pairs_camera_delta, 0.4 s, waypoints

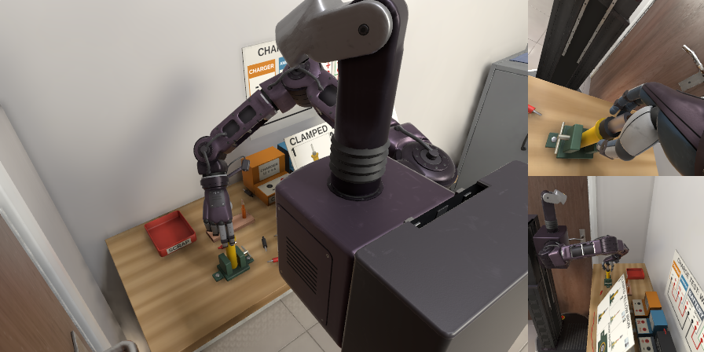R -86 139 805, 6 81 58, 14 57 -81, 38, tips 14 14 104, 20 65 105, 5 64 105, -8 33 54, -18 32 48. Base. Camera 697, -6 -81 -58

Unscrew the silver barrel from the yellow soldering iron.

position x=+1 y=+0 z=+0 rotation rx=+2.9 ry=+41.0 rz=+29.5 grip=-3 thumb thumb_x=-1 thumb_y=+1 thumb_z=+0 index index_x=+0 index_y=-1 index_z=+0 middle middle_x=+0 middle_y=-1 middle_z=+0 ring ring_x=+0 ring_y=+0 ring_z=+1 little little_x=+0 little_y=+0 little_z=+2 | base forward=+0 left=+0 turn_left=+0.0
